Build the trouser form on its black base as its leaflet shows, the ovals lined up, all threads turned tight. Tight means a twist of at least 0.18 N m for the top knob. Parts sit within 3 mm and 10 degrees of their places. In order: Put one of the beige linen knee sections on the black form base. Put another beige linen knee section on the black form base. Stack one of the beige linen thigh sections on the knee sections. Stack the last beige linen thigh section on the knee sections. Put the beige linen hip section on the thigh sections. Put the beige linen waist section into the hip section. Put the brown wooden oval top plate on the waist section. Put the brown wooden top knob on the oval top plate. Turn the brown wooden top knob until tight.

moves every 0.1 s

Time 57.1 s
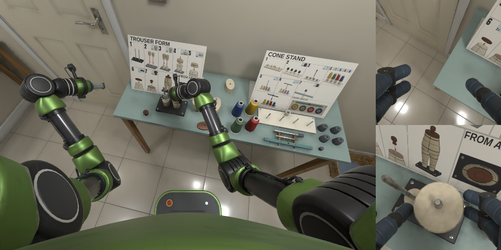C564 R482677382483580558596499530063t500460645i512539647m488539647e540650277 L393649368486580558597499524069t500544645i512457647m488458646e425651271

R502494495 L507500499
R504487490t500496500i500504500m500504500 L515502500
R509474482500501500500t500487500i500512500m500513500 L530504500
R517464475499504500500t500486500i500514500m500514500 L545506501499500500500
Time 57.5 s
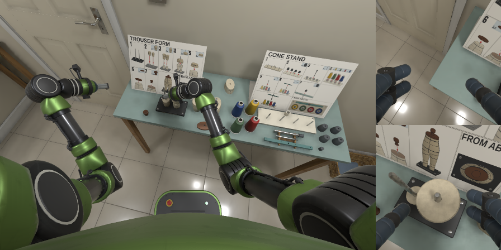C564 R484672379483580558596499529077t500452645i512546647m488546647e541651275 L399650368486581558597499524069t500544645i512457647m488458646e427652270

R532459475499507500500 L557505501499499500500
R546461480499511500500 L566505501498499500500
R559471491498513500500 L570504502
R566481500498514500500 L572504502498499499500
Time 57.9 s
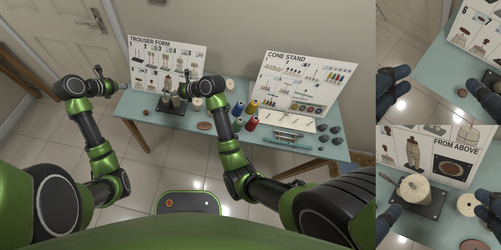C564 R498661374490581558598499518091t500445645i512554647m488553647e544653271 L419652369486582556597500525069t500544645i512457647m488458646e434654267

R571490509498515500500 L572505501
R572496514498515500500 L572505501498499499500
R572501517498516500500 L572505501498499499500
R571504519498516500500 L572505501
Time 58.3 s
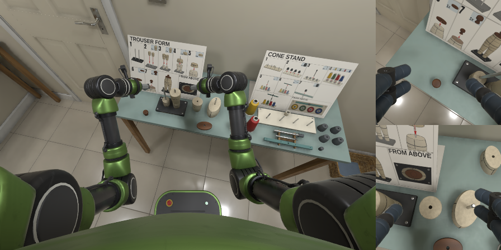C564 R520660378499582557600500502092t500445645i512554647m488553647e549653270 L441654370485583553596500526069t500544645i512457647m488458646e440655264

R570506521498516500500 L571507501499499499500
R570507522498516500500 L571509501498499499500
R570507522498516500500 L571511501
R570507522498516500500 L571512501498499499500
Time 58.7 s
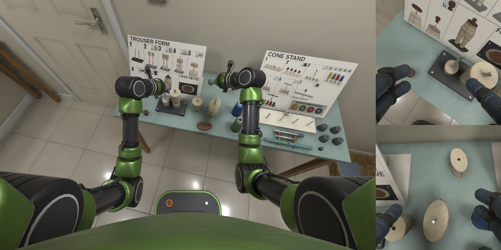C564 R543663386508583554599501484092t500445645i512554647m488553647e554653274 L464657371485584551596500528069t500544645i512457647m488458646e445655264

R570507521498515499500 L570514501
R570505521499515499500 L569516501498499499500
R567504519499515499500 L568520502
R563502516499514500500 L567523502498499499500
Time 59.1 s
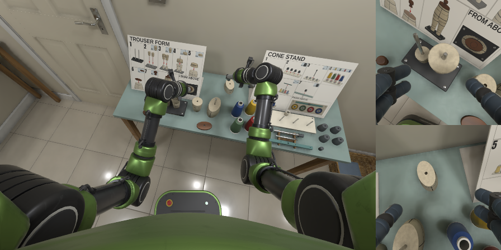C564 R565665393517584551595500469092t500445645i512554647m488553647e559650279 L486663371485586549596501529069t500544645i512457647m488457646e450655266

R550500511499511500500 L566526503
R536499507499508500500 L564529503498499499500
R520498503 L558531503
R510498501 L550533504499500498500
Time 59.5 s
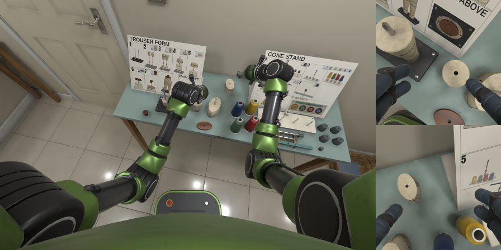C564 R576665395521585548592500461092t500445645i512554647m488553647e562649282 L505673373484587547595501530069t500544645i512457647m488457646e457653269

L536529504499500498500
L523523504
L511513503
hold
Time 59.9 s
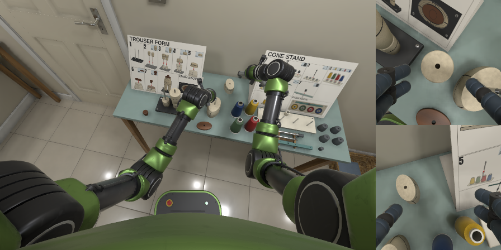C564 R577665395521585548592500460092t500445645i512554647m488553647e562648283 L513680374485587546595500530069t500544645i512457647m488457646e460652272

hold
L500500499500500500500
L499500499
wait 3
R498499499 L498499499
R497499499 L497499499
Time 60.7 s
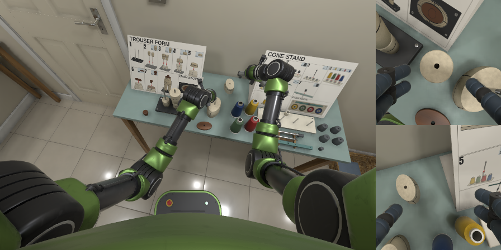C564 R577665395521585548592500460092t500445645i512554647m488553647e562648283 L513680374485587546595500530069t500544645i512457647m488457646e460652272

hold
R497499499 L497500499
hold
hold
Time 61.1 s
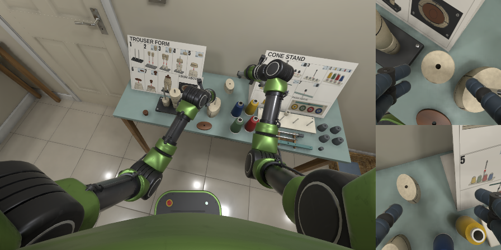C564 R576665395521585548592500460092t500445645i512554647m488553647e562648283 L513680374485587546595500530069t500544645i512457647m488457646e460652272

hold
L499504501
L498509504
L497517507
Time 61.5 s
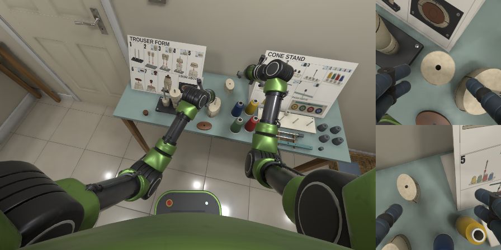C564 R576665395521585548592500460092t500445645i512554647m488553647e562648283 L512682375485587546595500530069t500544645i512457647m488457646e460652272

L496522509t500499500i500501500m500501500
L496524510t500495500i500503500m500504500
L496524510t500496500
L496521509t500495500i500505500m500505500
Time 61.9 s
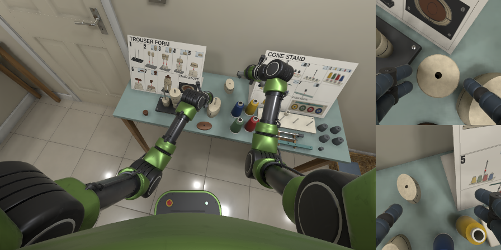C564 R576665395521585548592500460092t500445645i512554647m488553647e562648283 L511690379485588546595500531063t500540645i512460647m488461646e460651273

L497516507t500495500i500505500m500505500
L498510505t500495500i500505500m500505500
Lt500495500i500505500m500505500
Lt500495500i500505500m500505500
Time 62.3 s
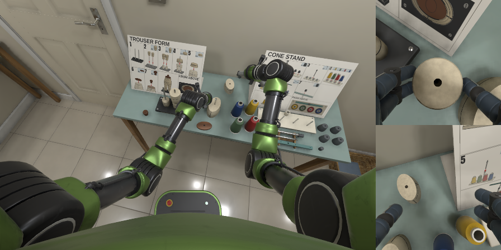C564 R576665395521585548592500460092t500445645i512554647m488553647e562648283 L511693380485588546595500530052t500535645i512465647m488466646e460651274

Lt500495500i500505500m500505500
Lt500498500i500502500m500502500
Lt500493499i500505499m500505499
Lt500488497i500509498m500509498
Lt500487497i500510498m500510498
Lt500486497i500511498m500511498
Li500511498
L499498499m500511498
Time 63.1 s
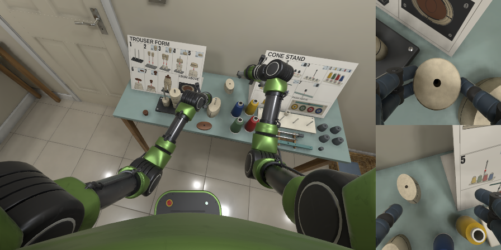C564 R576665395521585548592500460092t500445645i512554647m488553647e562648283 L511693381485588546595500530045t500530645i512468646m488468646e460651274

L499493499i500511498
L499485499
L498470499500497500500
L497455499500494500500
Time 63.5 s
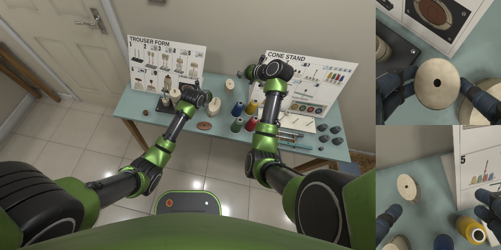C564 R576665395521585548592500460092t500445645i512554647m488553647e562648283 L511688381485587546595500532044t500530645i512469646m488469646e460651274

L493442500500490500500
L488435501500486500500
L482432502500483500500
L477432503500481500500
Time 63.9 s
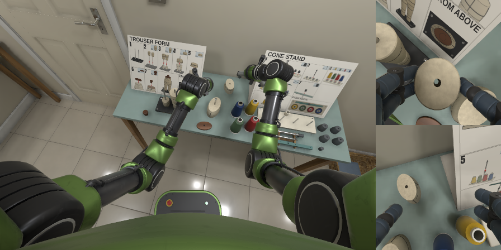C564 R576665395521585548592500460092t500445645i512554647m488553647e562648283 L507668381478588543589500545044t500530645i512469646m488469646e462649278

L470435503500480501500
L464438504500480501500
L456444505500480501500
L449450506500480500500
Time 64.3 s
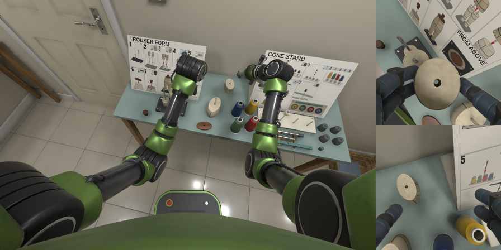C564 R576665395521585548592500460092t500445645i512554647m488553647e562648283 L495649383469587538577500563044t500530645i512469646m488469646e464646284

L442462507499480500500
L437476508499480500500
L438495507499481501500
L444510506500483501500
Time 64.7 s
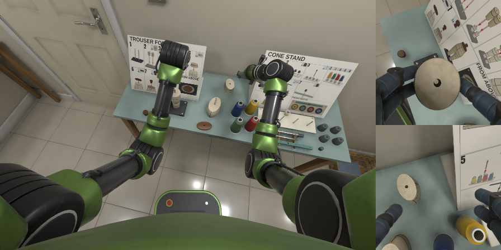C564 R576665395521585548592500460092t500445645i512554647m488553647e562648282 L476643385462588529562501578044t500530645i512469646m488469646e461644289

L460518504500487501500
L475519502500491501500
L488513501
L495507500500497500500
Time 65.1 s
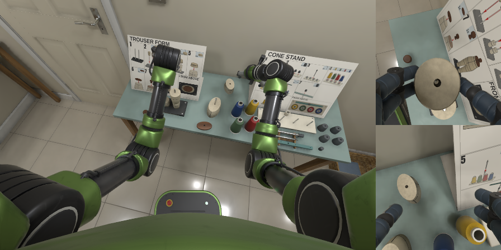C564 R576665395521585548592500460092t500445645i512554647m488553647e562648282 L468648386459588525554501584044t500530645i512469646m488469646e458645288

hold
L499500499501499500500
hold
hold
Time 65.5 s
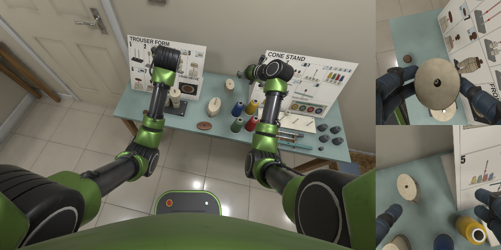C564 R576665395521585548592500460092t500445645i512554647m488553647e562648282 L468648386458587525553501585044t500530645i512469646m488469646e458645288

L499503499500500501500
L499507499
L499510499
L500513499
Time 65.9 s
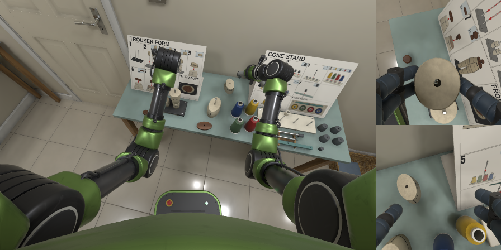C564 R576665395521585548592500460092t500445645i512554647m488553647e562648282 L468651386458587525553502585044t500530645i512469646m488469646e458646287

L500518499
L500525499
L499536499
L499545499
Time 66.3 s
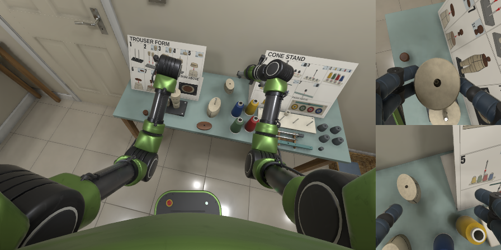C564 R576665395521585548592500460092t500445645i512554647m488553647e562648282 L468660386458587525553502585044t500530645i512469646m488469646e457647284

L499550498
L499548498
L499539498
L499528499t500492499i500507499m500507499
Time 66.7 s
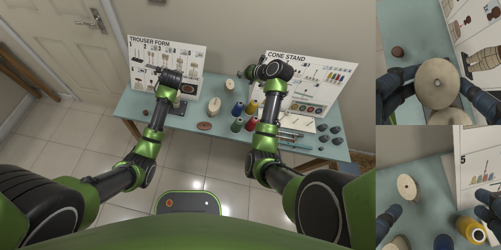C564 R576665395521585548592500460092t500445645i512554647m488553647e562648282 L468674386458587525553502585044t500530645i512469646m488469646e455650279

L499516499t500497500i500502500m500502500
Lt500501500i500499500m500499500
Lt500502500i500498500m500498500
Lt500503500i500497500m500497500
Lt500504500i500496500m500496500
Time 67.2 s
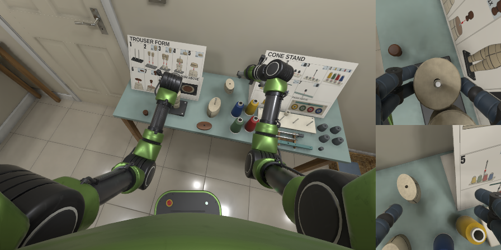C564 R576665395521585548592500460092t500445645i512554647m488553647e562648283 L468677386458587525553502585049t500533645i512466647m488467647e455650278

L500499499t500508500i500494500m500493500
L500499499t500506500i500496500m500495500
Li500497500
hold
hold
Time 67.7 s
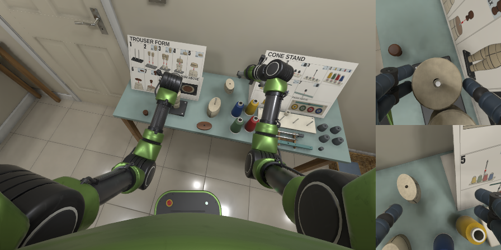C564 R576665395521585548592500460092t500445645i512554647m488553647e562648283 L468677386458587525553502585061t500540645i512461647m488461646e455650278

hold
L502494497
L506487495500501500500t500504500i500496500m500496500
L513478492500504500500t500513500i500488500m500488500
L519473490500508500500m500488500
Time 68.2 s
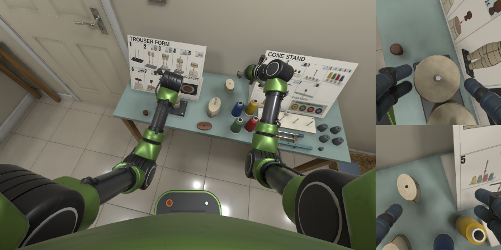C564 R576665395521585548592500460092t500445645i512554647m488553647e562648282 L469674385458587525554502584070t500544645i512457647m488457647e455650278

L525472489500514500500
L528475488501519500500t500503500
L530480488501522499500
L531485488501524499500
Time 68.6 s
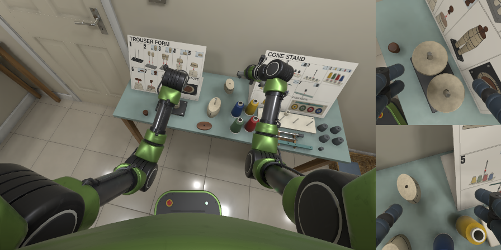C564 R576665395521585548592500460092t500445645i512554647m488553647e562648283 L478666382463587533568501573086t500552645i512449647m488449647e456651277

L531488489501525500500
L531491489501525500500
L531494490501525500500
L532497490501525499500
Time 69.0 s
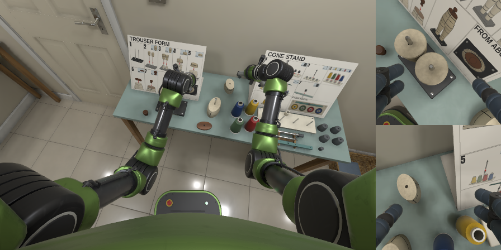C564 R576665395521585548592500460092t500445645i512554647m488553647e562648283 L489663379474586543586501552086t500553645i512449647m488449647e456651275

L532499490501525499500
L531501490501525499500
L531504491501525499500
L531507492501525499500
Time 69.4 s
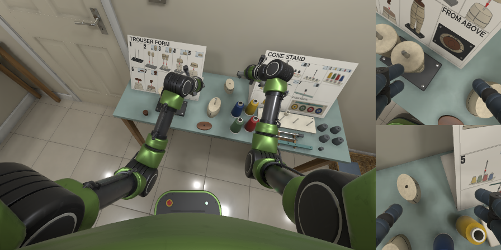C564 R576665395521585548592500460092t500445645i512554647m488553647e562648283 L499663377487586549596500527086t500553645i512449647m488449647e456652273

L530510492501525500500
L530511493501525500500
L529513493501525500500
L528515494501525499500
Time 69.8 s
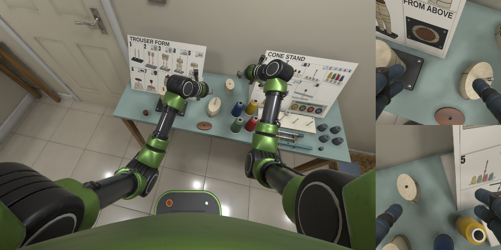C564 R576665395521585548592500460092t500445645i512554647m488553647e562648283 L509667375500585552600500499086t500553645i512449647m488449647e457652273

L527517495501525499500
L526518496501525499500
L525520497501525499500
L524521498501525499500
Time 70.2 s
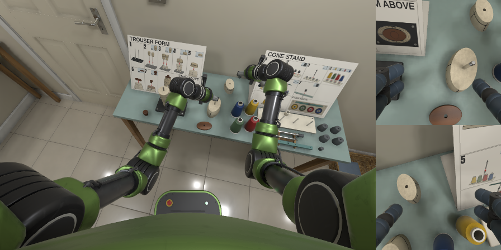C564 R576665395521585548592500460092t500445645i512554647m488553647e562648283 L518673374515585551596500472086t500553645i512449647m488449647e458651275

L522523499500525499500
L520524500500525499500
L519526502501525500500
L517526503501525500500
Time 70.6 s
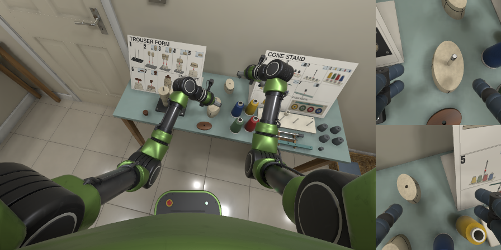C564 R576665395521585548592500460092t500445645i512554647m488553647e562648283 L526681374528585545585500447086t500553645i512449647m488449647e459649280

L513523504501521500500
L509518503500517499500
L504511502
hold
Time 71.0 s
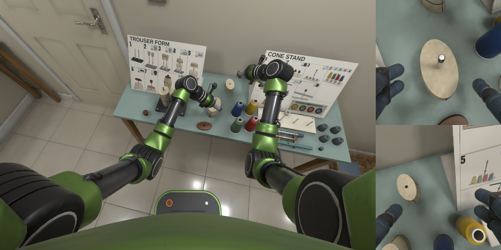C564 R576665395521585548592500460092t500445645i512554647m488553647e562648282 L530687375537584539572500431086t500553645i512449647m488449647e461645286

L500502499500502500500
hold
hold
hold
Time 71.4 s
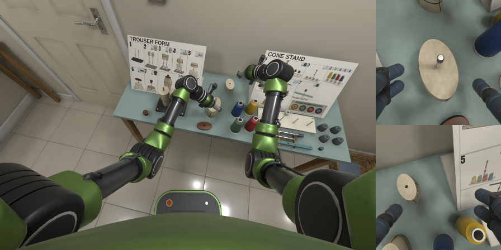C564 R576665395521585548592500460092t500445645i512554647m488553647e562648282 L530688375538584538571500429086t500553645i512449647m488449647e461645287

L501504501
L502509502
L505516505501500500500
L506521507t500499500m500501500
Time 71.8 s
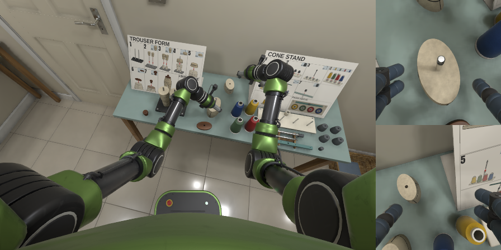C564 R576665395521585548592500460092t500445645i512554647m488553647e562648283 L531691376538584539571500429086t500553645i512449647m488449647e462644288

L507524508t500495500i500503500m500504500
L507524507t500496500
L506520506t500495500i500505500m500505500
L505516505t500495500i500505500m500505500
